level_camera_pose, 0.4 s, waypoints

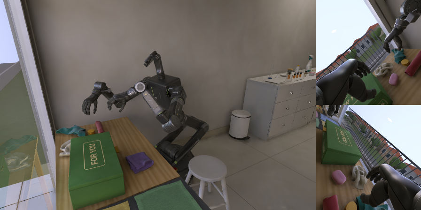R -494 529 1271, -10 97 -24, -36 -26 -89, 47, tips 15 16 124, 21 78 126, 4 78 125, -13 79 122, -28 81 109. L -280 446 1130, -37 93 -5, 92 37 11, 48, tips 15 -15 124, 21 -78 125, 4 -78 125, -12 -79 121, -28 -81 109. Base. Camera 1419, -1 35 94, 100 1 0
R376632568490597476464474411047t500500500i500500500m500500500r500500500l500500500 L430611532463593495592537511048t500500500i500500500m500500500r500500500l500500500 B500500500

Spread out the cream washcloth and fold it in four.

R376632568491597476464474411047t500501500m500499500l500499500 L430611533463593496592537511048i500501500r500499500l500499500
